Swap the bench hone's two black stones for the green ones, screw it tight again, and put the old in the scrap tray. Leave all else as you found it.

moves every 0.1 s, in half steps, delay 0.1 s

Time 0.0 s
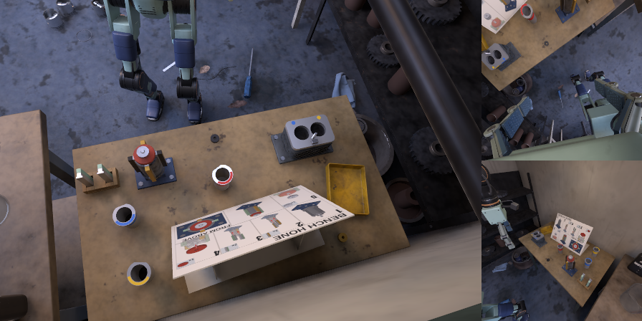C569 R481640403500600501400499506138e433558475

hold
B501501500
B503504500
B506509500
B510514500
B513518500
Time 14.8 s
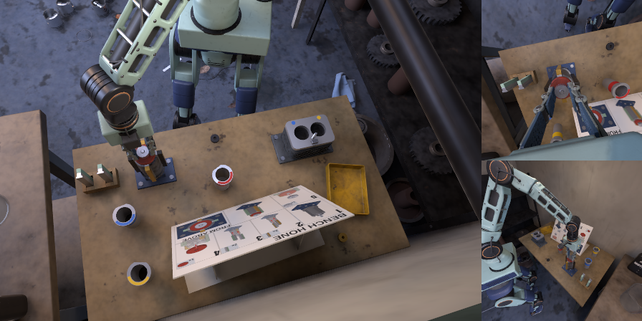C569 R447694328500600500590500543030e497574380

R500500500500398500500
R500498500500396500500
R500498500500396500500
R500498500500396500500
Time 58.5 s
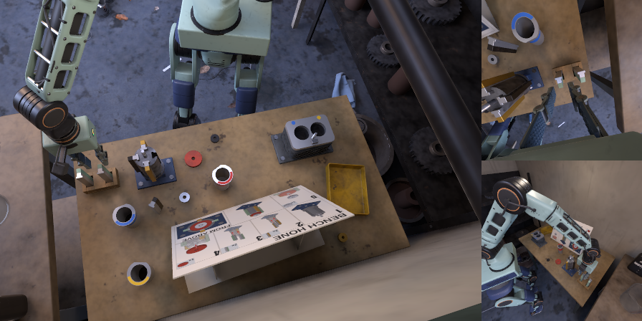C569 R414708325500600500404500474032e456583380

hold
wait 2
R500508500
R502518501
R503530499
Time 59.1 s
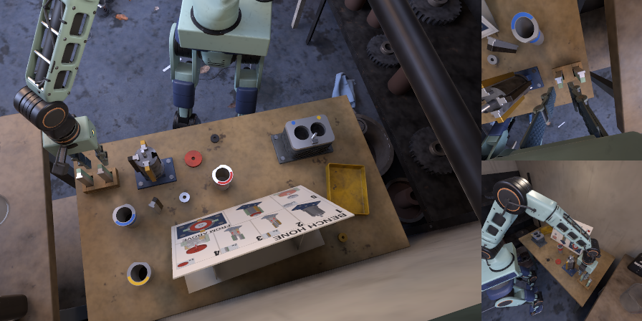C569 R414708325500600500404500474032e456583380

R501534498500498500500
R501530498
R500520500
hold
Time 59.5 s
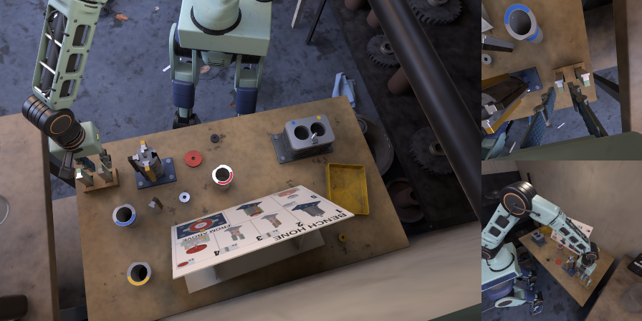C569 R414715325500600500404500473032e454586377

R500502500
hold
R500500500500500500468
hold
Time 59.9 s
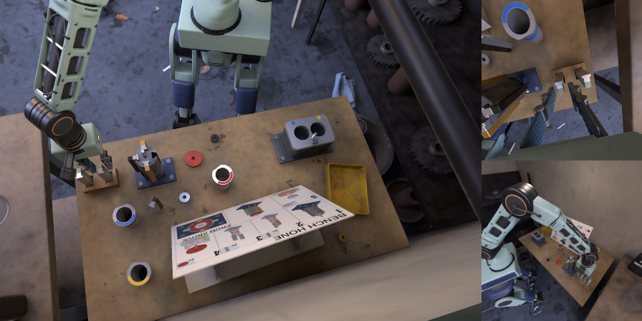C569 R414716325500600500404500473032e454587377

R500500500
hold
hold
hold
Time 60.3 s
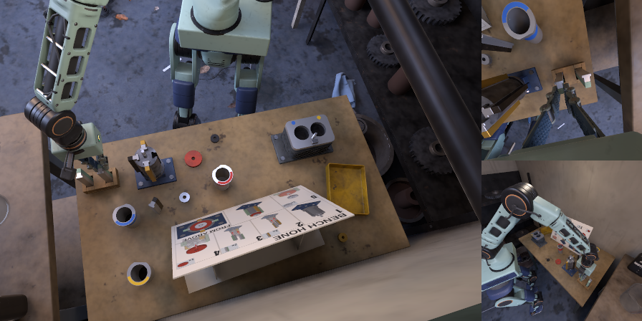C569 R414716325500600500404500473012e454587377

hold
hold
R500486500
R500470500
R500454500
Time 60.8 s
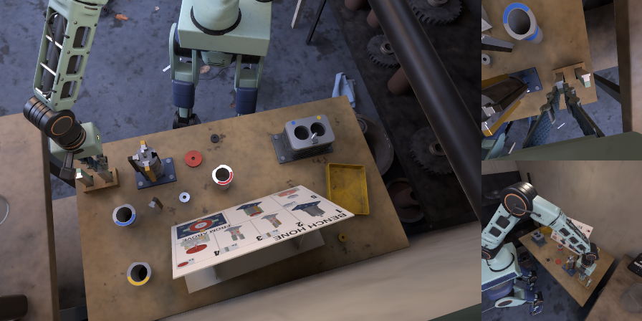C569 R414714325500600500404500473011e454587377

R500446500500502500500
R502446501500510500500
R503452502500518500500
R507450504500526500500
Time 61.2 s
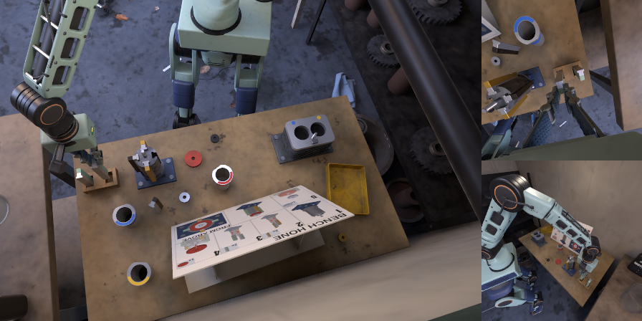C569 R415703325500600500402500478011e457582381

R512442508500534500500
R518438512498538499500
R526440515498538499500
R532446521501536498500
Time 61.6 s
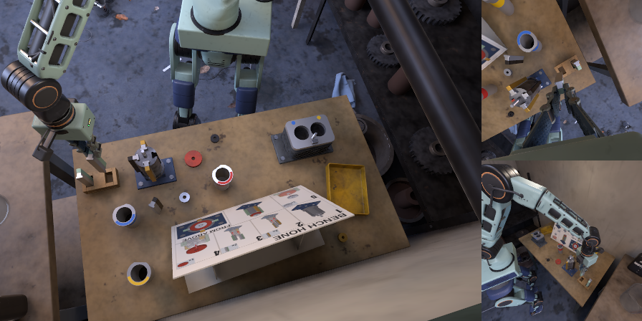C569 R418691327500600499400500503011e463576386

R539450524501536498500
R546454528500536500500
R551456529500538500500
R557458523501538498500
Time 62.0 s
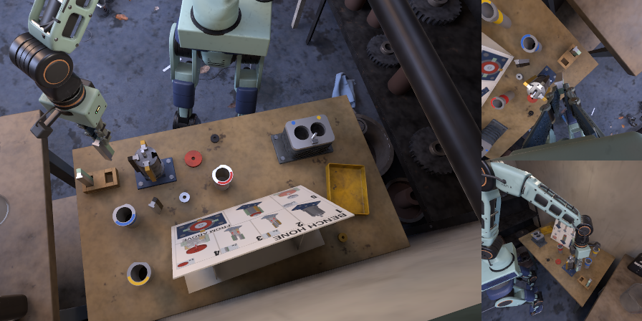C569 R427681333499600499405500530011e471568393

R556460518501538498500
R557460509501538498500
R558458503501538498500
R558458495501536498500
